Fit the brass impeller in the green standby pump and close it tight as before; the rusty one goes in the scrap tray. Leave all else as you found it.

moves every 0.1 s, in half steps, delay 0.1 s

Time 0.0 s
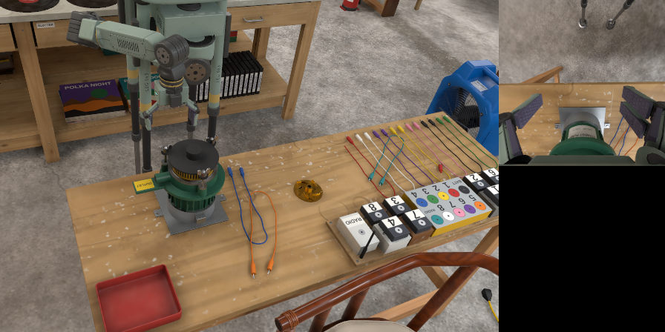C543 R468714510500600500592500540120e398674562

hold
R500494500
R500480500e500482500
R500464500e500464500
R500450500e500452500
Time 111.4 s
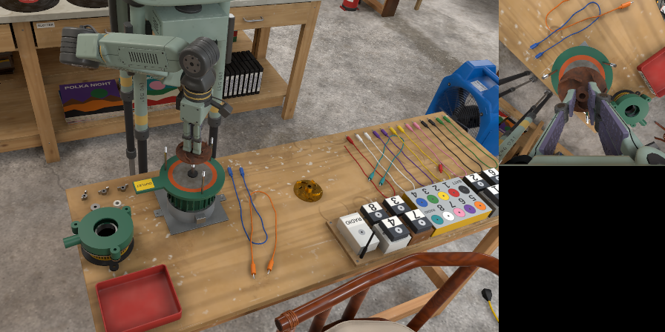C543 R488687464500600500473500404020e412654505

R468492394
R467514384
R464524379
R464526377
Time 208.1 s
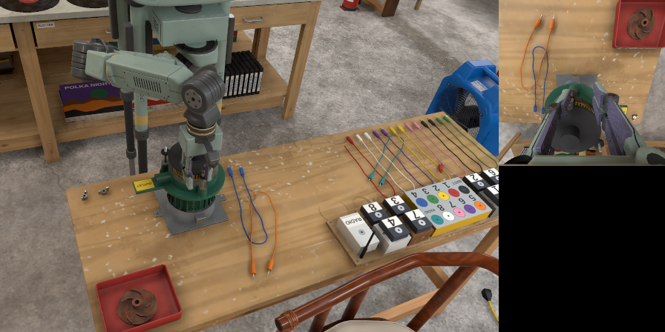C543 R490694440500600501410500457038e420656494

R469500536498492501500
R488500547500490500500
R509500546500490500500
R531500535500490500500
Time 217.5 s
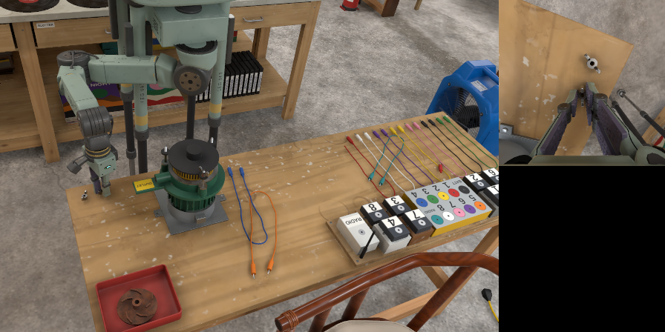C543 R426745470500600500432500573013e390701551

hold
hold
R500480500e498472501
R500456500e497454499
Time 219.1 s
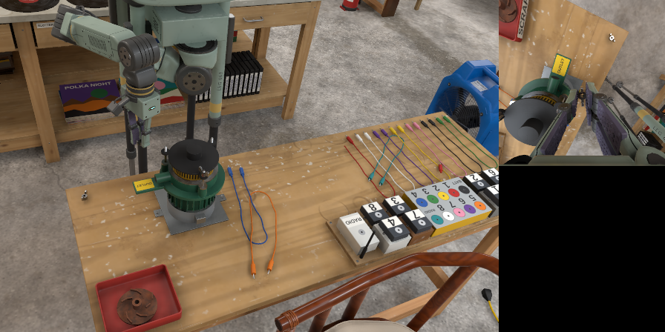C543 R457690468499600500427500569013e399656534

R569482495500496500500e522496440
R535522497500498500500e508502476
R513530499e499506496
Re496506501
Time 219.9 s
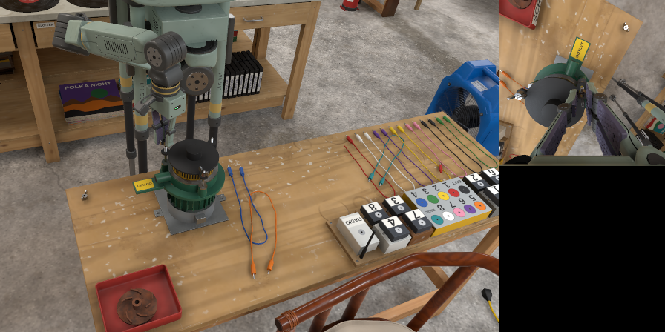C543 R470690467500600500426500567013e403655521

R499526498
R500522500500508500500
R500518500500548500500e498498507
R500508500500594500500e501490508
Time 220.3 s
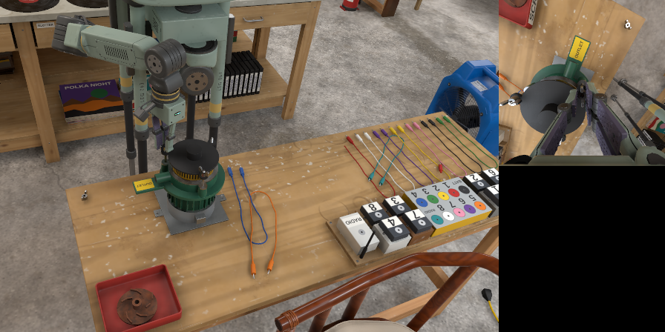C543 R470694467500600500429500570013e402657521

R500500500500622500500e502492506
R499498498500620500500e500500500
R500498500500574500500e500506494
R500498500500530500500
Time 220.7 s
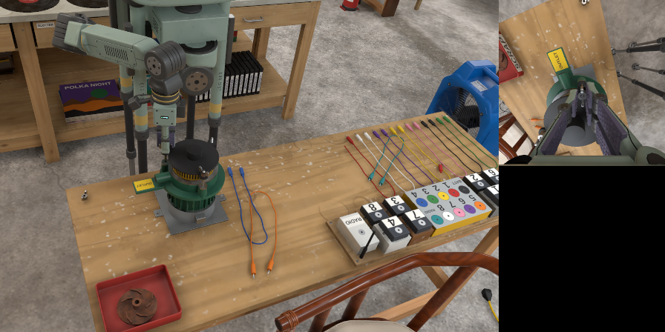C543 R470694467500600500499500600013e402656522

R500498500500506500500
hold
hold
R500498500500500500525
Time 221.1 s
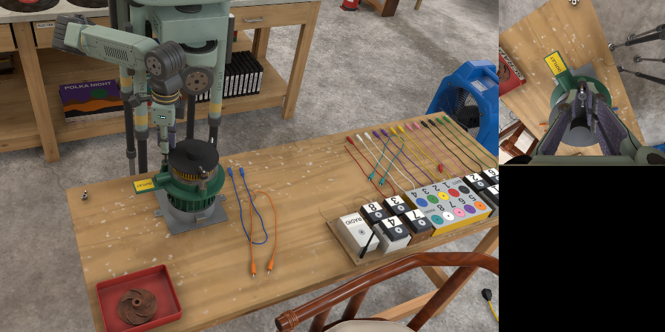C543 R470694467500600500505500600013e402656522

hold
hold
hold
hold
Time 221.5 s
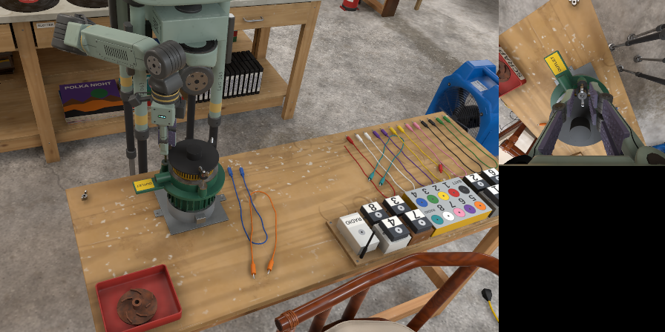C543 R470694467500600500506500600029e402656522

hold
R496500501
R479498512500496500500
R463498527500492500500
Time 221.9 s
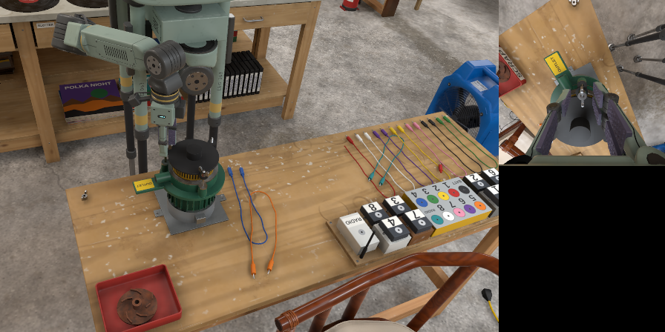C543 R469694467500600500505500600038e402656522

R466498541500490500500
R486500548500490500500e487502545
R513500544500490500500e497490531
R531500535502490499500e505486507
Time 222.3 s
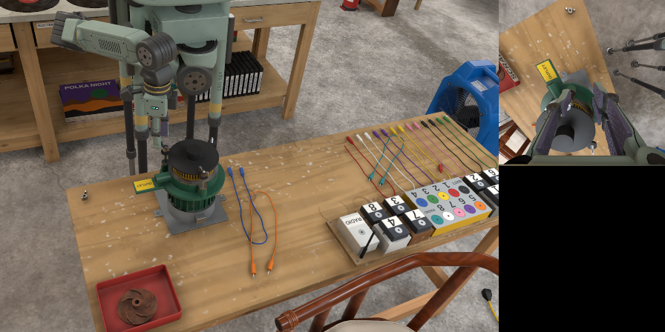C543 R464694475500600499498501600038e398659530

R545500517502490499500e513484478
R549500500503490501500e516482464
R539500479500490500500e520486456
R520500458500492500500e516496458
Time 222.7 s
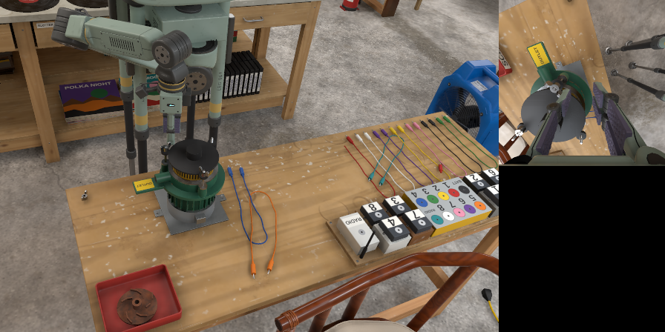C543 R474694477499600500491500600037e402655526

R498500449499492498500
R480500454500490500500
R461500470500490500500e494504511
R450500487500490500500e485506529
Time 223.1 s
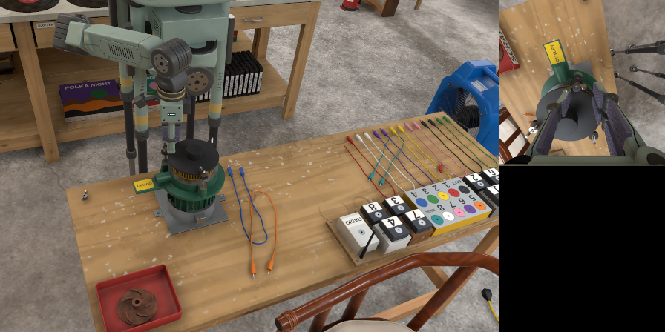C543 R471694468500600501484499599038e403656522

R450500510498492501500
R463500531498492501500
R481502546500490500500
R500500549500490500500
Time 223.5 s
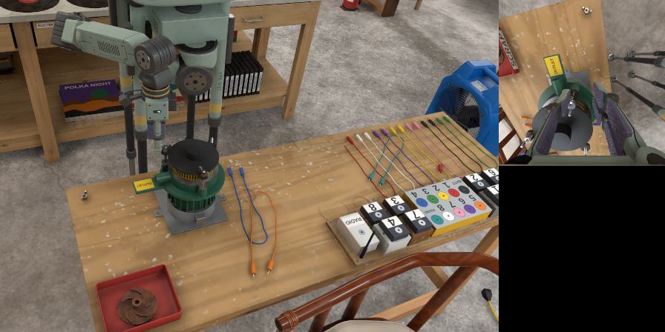C543 R463694473500600500478500598038e398659530

R522500541500490500500
R541500523501492502500
R549500500503490501500
R542500482502490499500
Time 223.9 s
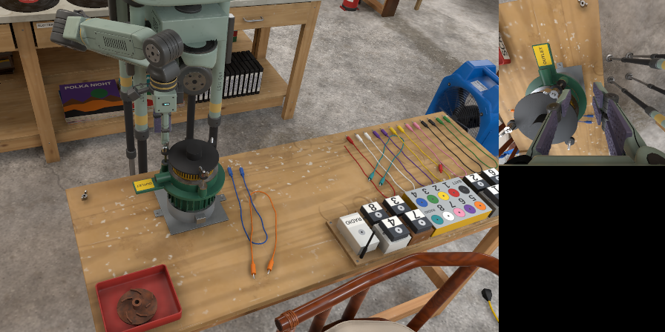C543 R470694478499600500471500596037e400657529

R529500463501490497500
R512502453499492498500
R487500454498490501500
R462500467500490500500
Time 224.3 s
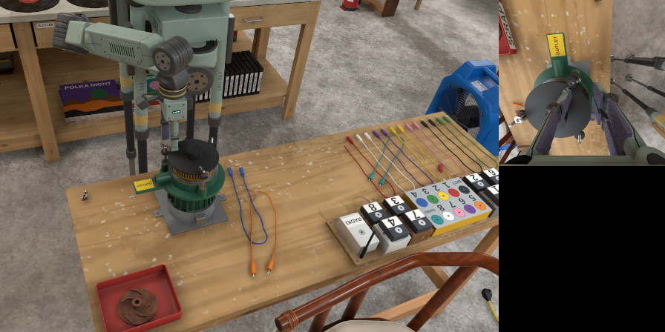C543 R472694470500600500465499594038e402656522

R449500483500490500500e482530513
R446500499498492501500e480528525
R457500521498492501500e482508548
R474500540500492500500e487486563
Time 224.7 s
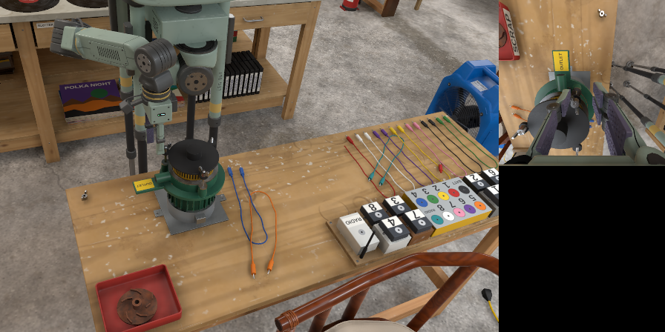C543 R463694469500600500459500591038e399661527

R498500546500490500500e494484547
R520500542500490500500e501490519
R541500529500490500500
R549500516500490500500
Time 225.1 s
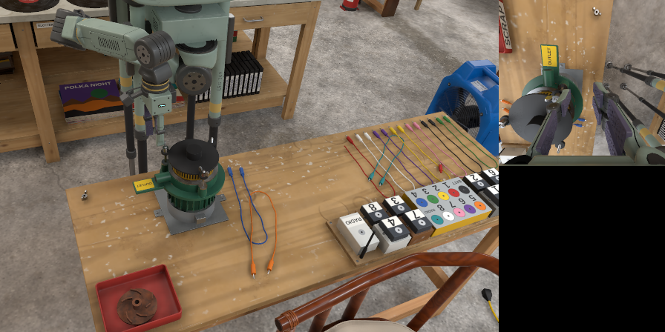C543 R465694477500600499453501588038e398658533

R544500492502490499500
R532500466502490499500
R512502453500490500500
R493502449500490500500
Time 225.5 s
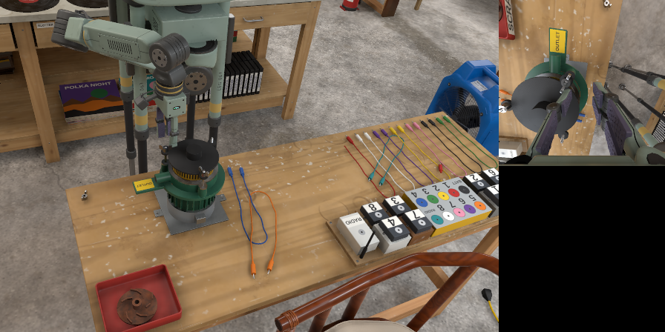C543 R472694474500600500448500585037e401656527

R469500458500492500500
R454500470500492500500
R451500495498490501500
R456500519498490501500
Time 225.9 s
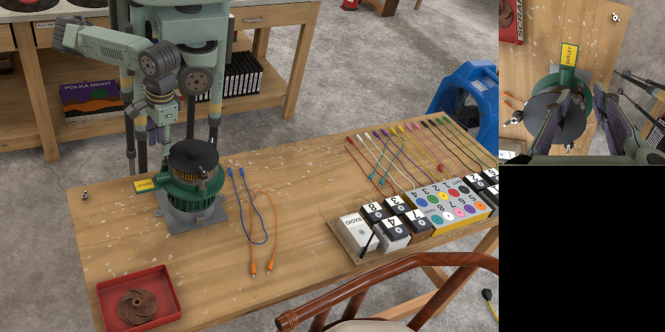C543 R464694466500600501441500581038e400659524

R470500539498490501500e483506551
R487500545500492500500e492486557
R513500544500492500500e499480537
R533500535502490499500e504484509
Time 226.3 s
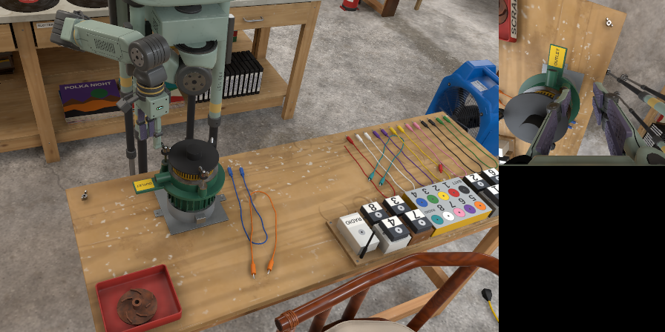C543 R461694475500600499436500577038e398658534

R545500517502490499500e510486481
R545500494500490500500
R537500469500490500500
R526500456500490500500
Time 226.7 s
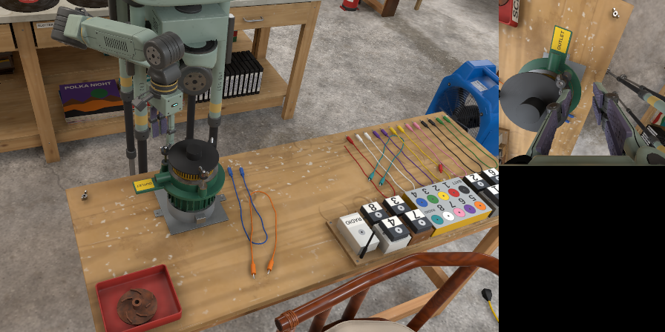C543 R469694475500600500431500572037e401655528

R500500451500490500500
R479500457500484500500
R486502475499446498500
R503504492499404498470e497530475
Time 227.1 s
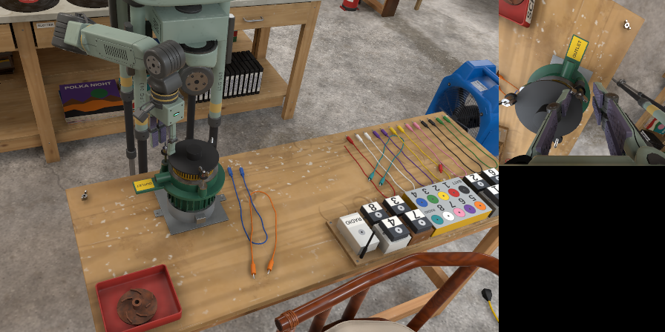C543 R468694466500600501419500558038e402658522

R511504502498380501500e500516483
R505500502498384501500e499508492
R501500502500422500500
R500500500500472500500
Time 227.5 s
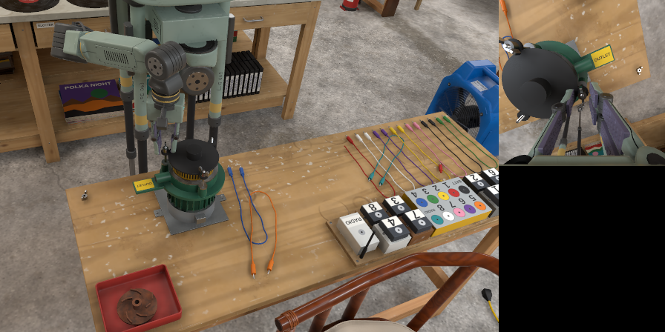C543 R470695467500600500401500488017e401661519

hold
R500500500500500500500
hold
hold
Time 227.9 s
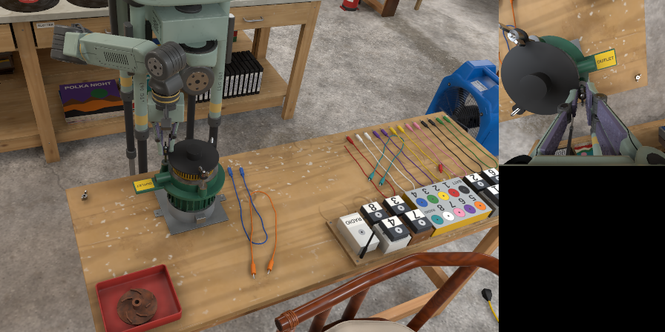C543 R470695467500600500401500486012e401662518

R500498500500544500500
R500498500500588500500
R500498500500610500500e507466523
R498498501500610500500e502494506
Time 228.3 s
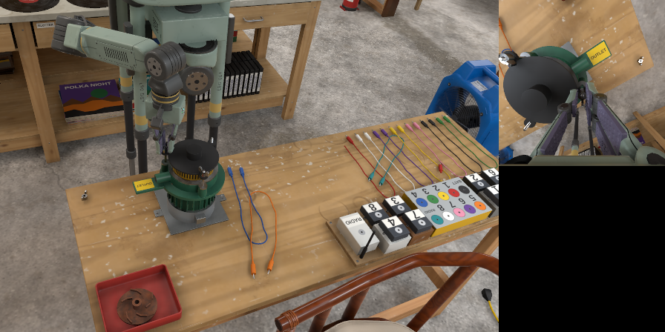C543 R470695467500600500406500535012e402656523

R500498500500608500500e500500500
R500498500500608500500e501496502
R500498500500596500500e501496502
R500498500500576500500e499506496
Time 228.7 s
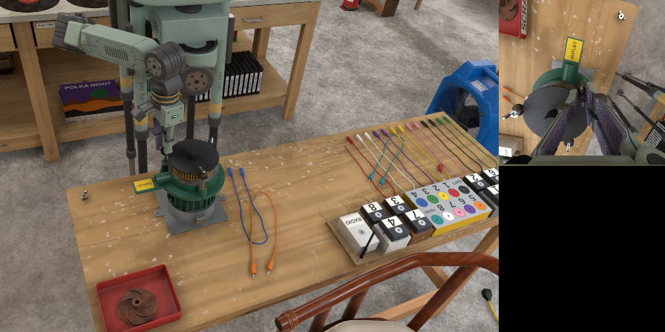C543 R470695467500600500446500584012e402656523

R500498500500544500500
R500498500500518500504
hold
hold
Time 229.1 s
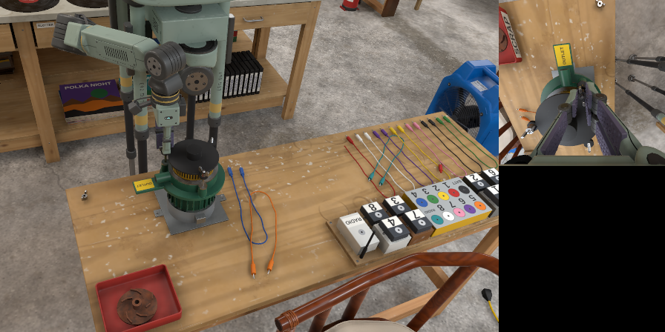C543 R470695467500600500470500596012e402656522

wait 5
R501496502
hold
hold
R501496502500502500526
hold
hold
hold
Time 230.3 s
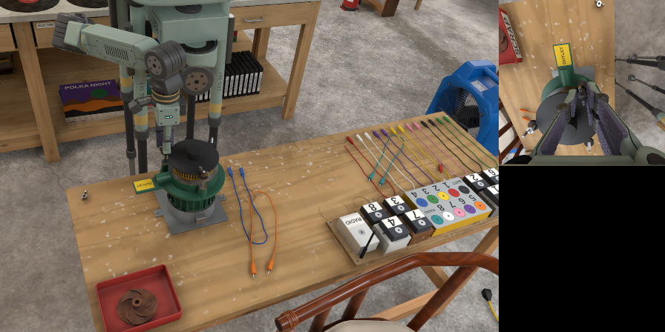C543 R470694467500600499471501596023e402656523

hold
hold
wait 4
R500502500
hold
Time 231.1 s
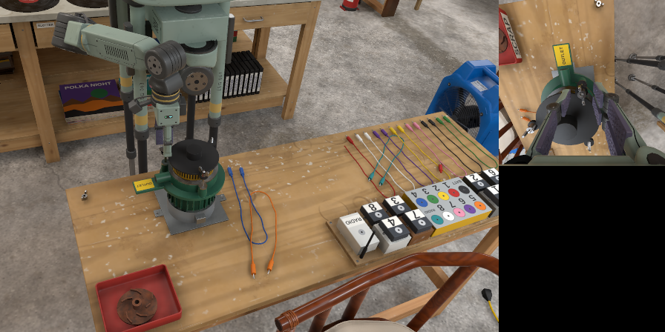C543 R470694467500600500471500596038e402656523

hold
hold
R500472500
R493448498500496500500e506498487
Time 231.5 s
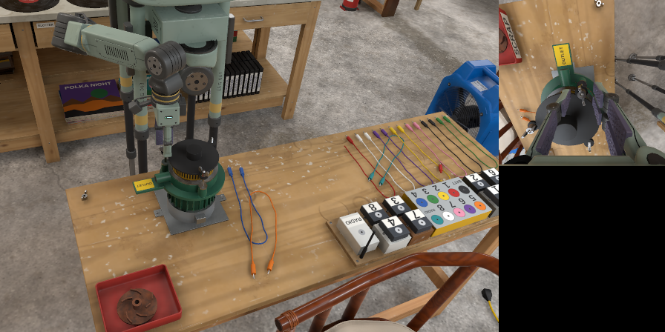C543 R470693467500600500471500596038e403655523

R465454498500480500500e494514500
R430488495502464499500e481518533
R404526494502456499500e471526558
R395554495500452500500e469530570
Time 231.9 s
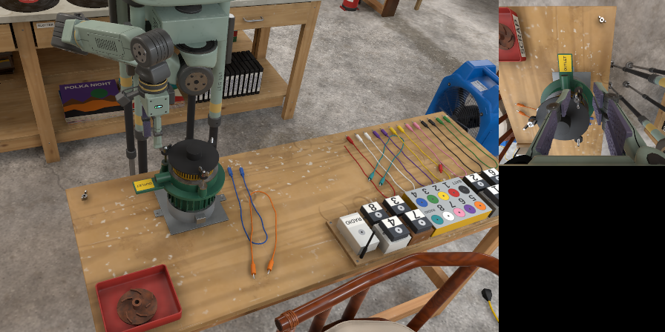C543 R458689466501600500452500588038e399658528

R393568496498450501500e474526576
R393570496499450503500e480524570
R393568496499450503500e485522561
R396570492500452500500e485530551
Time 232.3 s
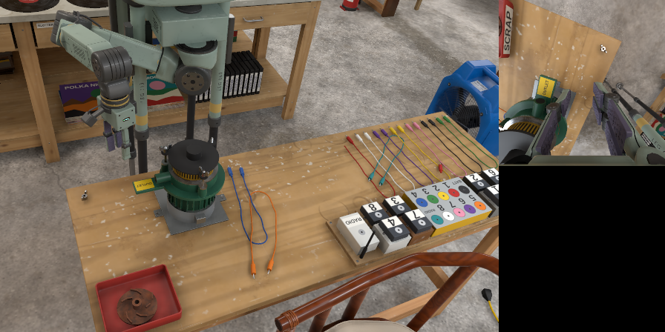C543 R439702465500600500427500569038e395663539

R404576494500452500500e489524545
R411588496498450501500e488538535
R428600496499450503500
R445610497498452501500
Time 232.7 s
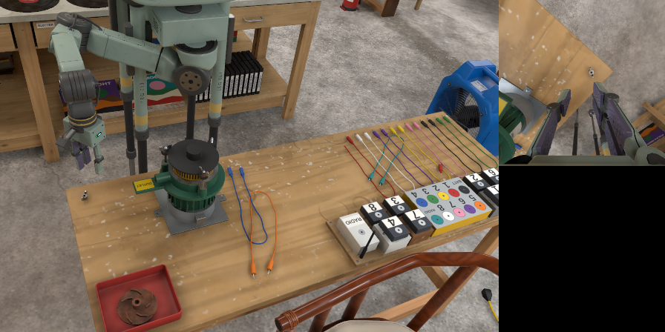C543 R419718464501600500408501540038e393669548

R471602496498458501500
R487580499499468503500
R497546499499482503500
R500518500
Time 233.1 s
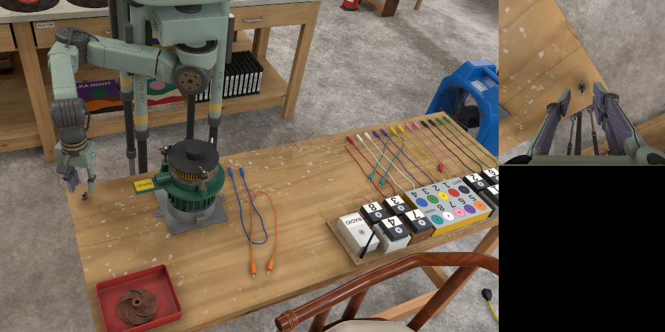C543 R413737464500600500401500513038e390683551

hold
R500498500500500500500
hold
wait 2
R500514500500498500500
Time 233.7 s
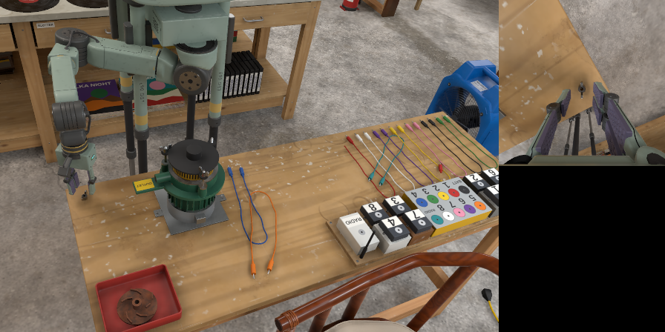C543 R413738464500600500401500513038e390683551

R503530501
R503536501500498500500
R500532500500500500471
R500518500
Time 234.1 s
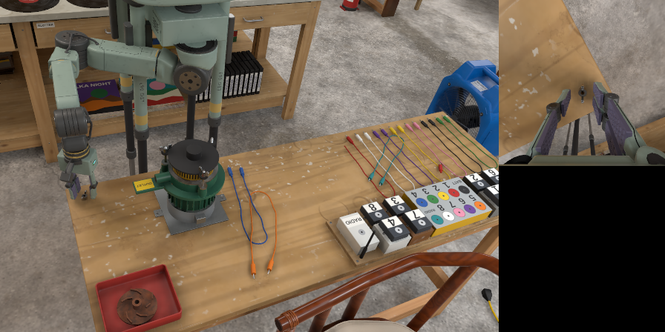C543 R414743464500600500401500512038e390685551

R500508500500500500500
hold
hold
hold
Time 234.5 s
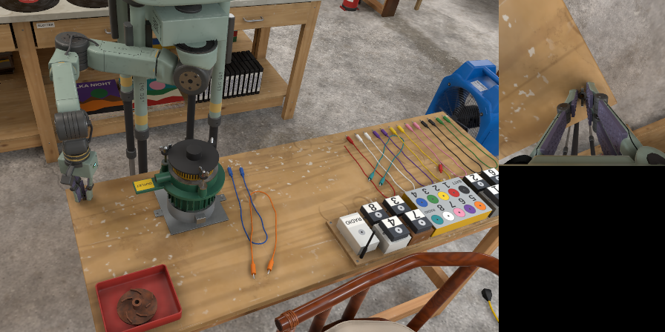C543 R414745464500600500401500512013e390686551

R500478500
R500454500
R503422501500502500500
R507400502500504500500
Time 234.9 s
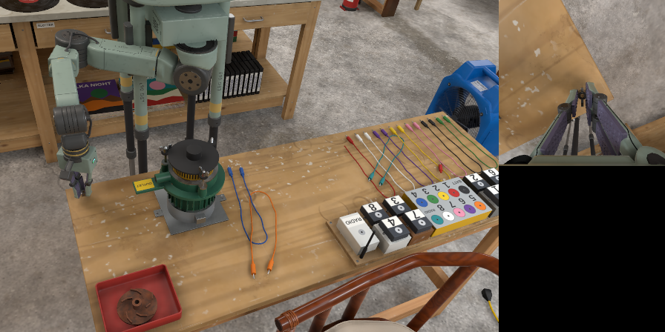C543 R414739464500600500401500512013e390684551

R519384504500504500500
R532384505500504500500
R548386507500506500500
R564396512502506499500
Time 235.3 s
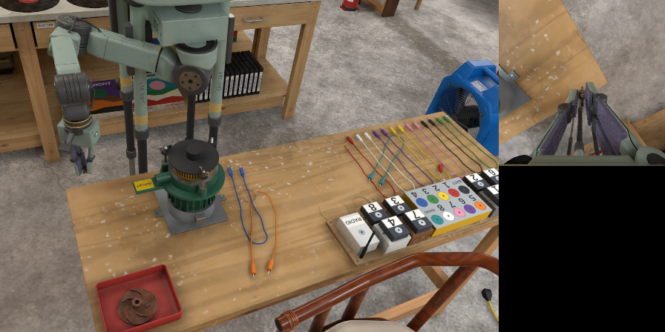C543 R420713465500600499401500516013e393669550

R583408515502504499500
R594422517502504499500
R606438520502506499500e517462466
R615452520501506497500e511484451
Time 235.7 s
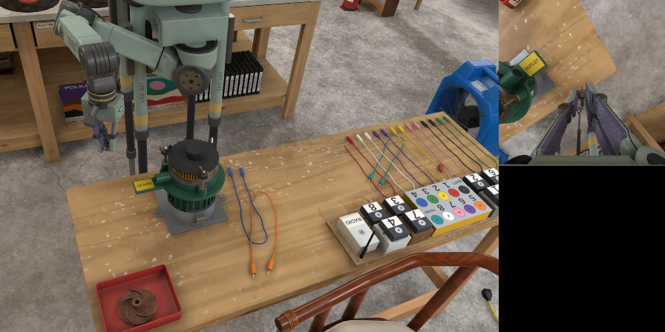C543 R435697468499600500402499519013e396660547

R620464523501506497500e511492440
R622470522e514492430
R624472523500504500500e522490417
R622474522500506500500e528490410
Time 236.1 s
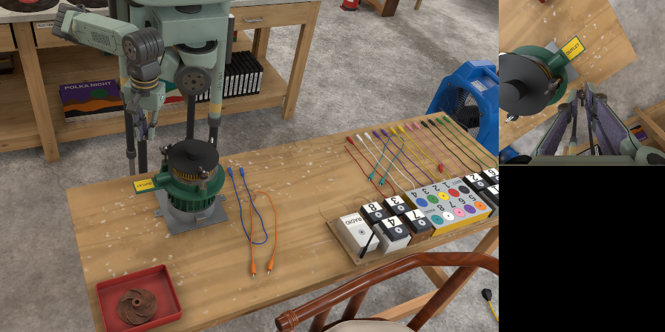C543 R463689473499600500403499523013e400655531

R619474521501506497500e537494400
R624474523501506497500e547498388
R620482523501506497500e559496390
R616492522e565490400
